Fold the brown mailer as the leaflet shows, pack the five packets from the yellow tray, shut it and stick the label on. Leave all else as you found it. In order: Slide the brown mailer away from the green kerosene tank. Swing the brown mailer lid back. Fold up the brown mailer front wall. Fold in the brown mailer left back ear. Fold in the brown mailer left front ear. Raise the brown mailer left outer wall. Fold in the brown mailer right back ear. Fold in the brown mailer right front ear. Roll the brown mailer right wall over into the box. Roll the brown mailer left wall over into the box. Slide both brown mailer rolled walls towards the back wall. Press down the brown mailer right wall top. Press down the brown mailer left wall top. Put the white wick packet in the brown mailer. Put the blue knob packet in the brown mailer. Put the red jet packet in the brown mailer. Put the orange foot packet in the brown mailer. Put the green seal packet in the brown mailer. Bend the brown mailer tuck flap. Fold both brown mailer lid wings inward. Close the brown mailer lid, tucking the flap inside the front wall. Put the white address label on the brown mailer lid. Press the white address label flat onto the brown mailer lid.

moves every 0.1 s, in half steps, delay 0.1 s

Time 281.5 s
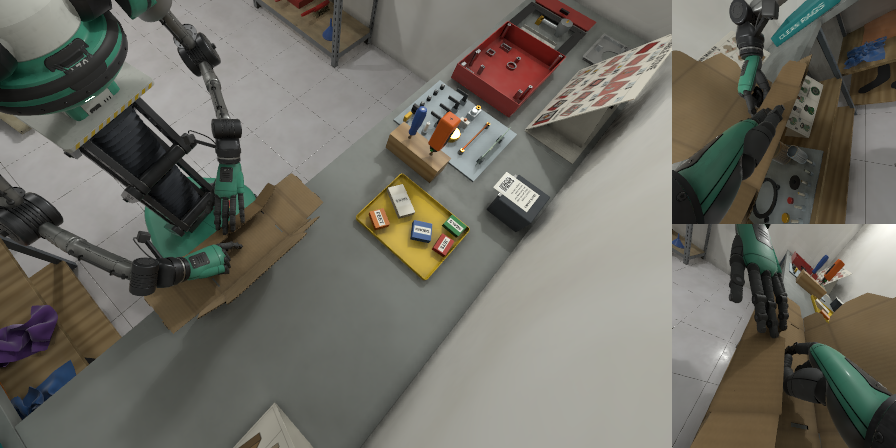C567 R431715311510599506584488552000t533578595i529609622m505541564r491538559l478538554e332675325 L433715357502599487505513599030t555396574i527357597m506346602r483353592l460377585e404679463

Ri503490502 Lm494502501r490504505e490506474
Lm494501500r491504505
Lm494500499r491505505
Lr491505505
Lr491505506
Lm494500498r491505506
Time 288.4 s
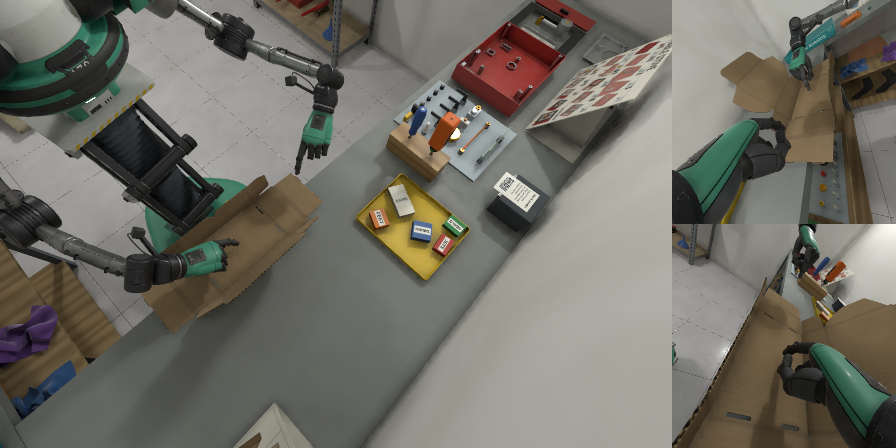C567 R430710312507600505584491554000t533578594i529610622m505541564r491538559l478538554e332675324 L490694385492597477523525594000t533422594i529390621m506460564r490462559l478463555e435662463

R512500517500494500500 L496500530500494500500 B503502484
R514500521500494500500 L496502535500494500500 B504502482
R515498522500492500500 L493500538500492500500 B504503480
R517500524500492500500 L495500542499492502500 B504503478
R516500525500490500500 L494500546499492502500 B505503477
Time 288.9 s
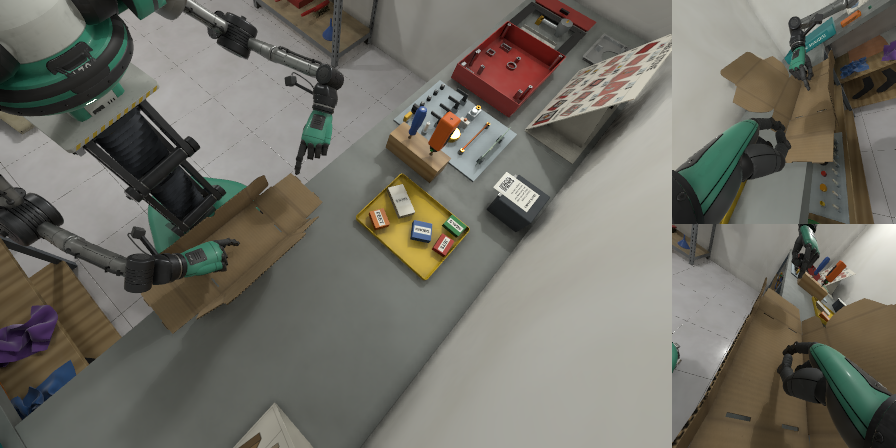C567 R430710312507600505584491554000t533578594i529610622m505541564r491538559l478538554e332674325 L490694385492597477523525594000t533422594i529390621m506460564r490462558l478463554e437663466

R517500526500490500500 L492500545500490500500 B506503477
R519498525500490500500 L494502543502490501500 B505503477
R519498525500492500500 L494502543502492501500 B505503477
R516498525500492500500 L491500544500492500500e472504532 B505503477
R516498525500492500500 L492500542500492500500 B505503478
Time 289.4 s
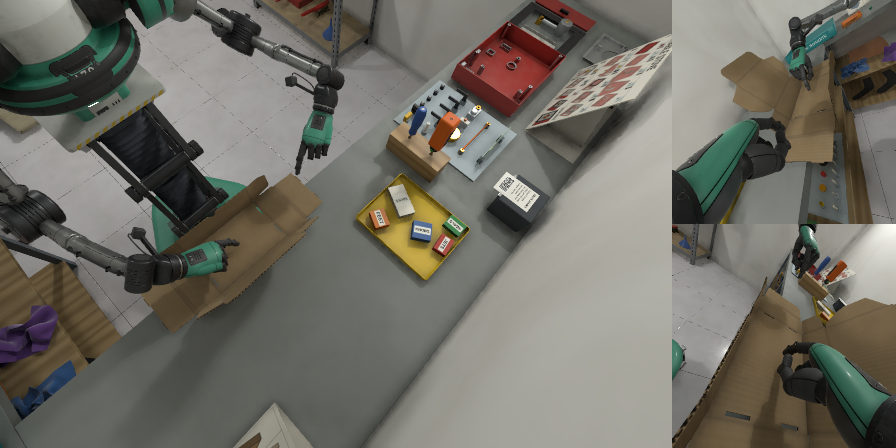C567 R430710311507600505584492554000t533578594i529610622m505541564r491538559l478538554e333674328 L490694385491597477523525594000t533422594i529390621m506460564r490462558l478463554e439663470

R515500522500492500500 L495500539502492501500 B504503479
R512500520500492500500 L496500535502492501500 B504503481
R511500519500492500500 L495500532500494500500 B503502483
R510500516501494498500 L496500528500494500500 B503502486
R508498512501496498500 L495500522 B503502488
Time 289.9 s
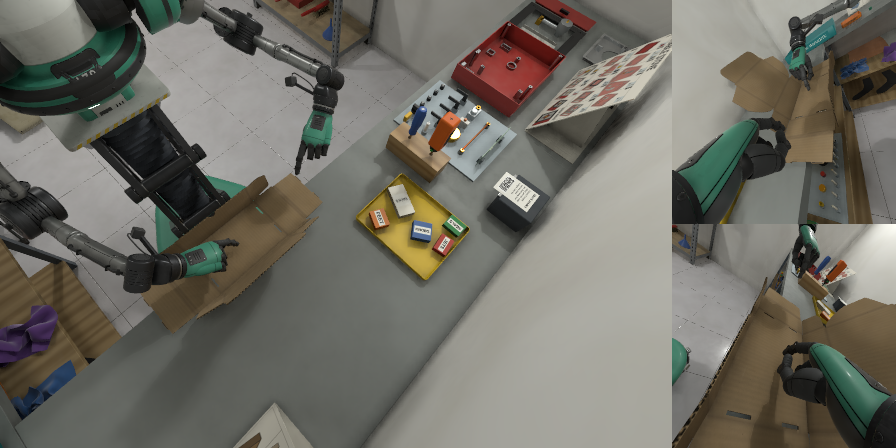C567 R430710312507600505584492554000t533578594i529610622m505541564r491538559l478538554e334674329 L490695385491597477523525594000t533422594i529390621m506460564r490462558l478463554e440663471

R508498509 L498500516500496500500 B502501491
R505500507500498500500 L500500510 B501501494
L498500506
R499498502 L498498503
hold
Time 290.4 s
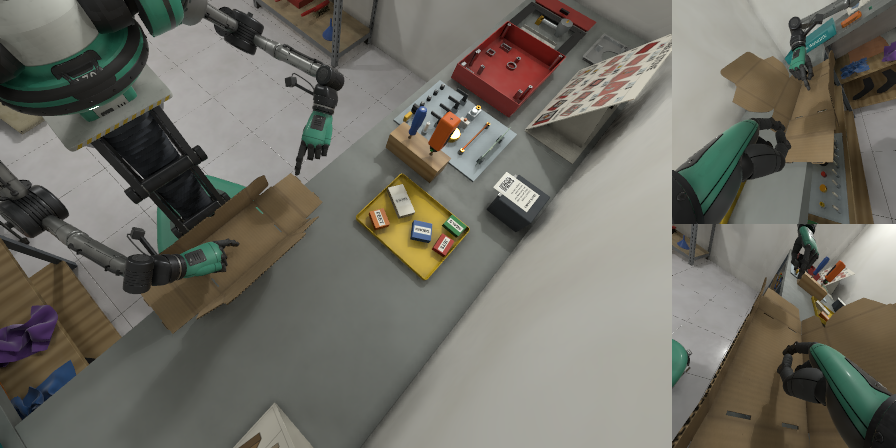C567 R430710311507600505584491554000t533578594i529610622m505541564r491538559l478538554e334674330 L490695385492597476523525594000t533422594i529390621m506460564r490462558l478463554e441663471

hold
hold
R501508498 L529494480496502499500
R503516500500502500500 L559490458493506499500
R504520498 L572488447491506498500
